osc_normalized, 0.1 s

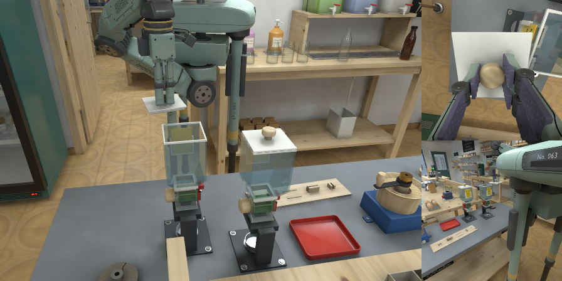R 636 -24 375, 0 0 -100, 89 46 0, 27. Base. Camera 1320 168 637, -87 -9 -49, -11 99 1

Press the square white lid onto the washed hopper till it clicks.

[0.057, 0.111, -0.016, 0.001, 0.003, -0.077, 0.67, 0.000, 0.000, 0.000]
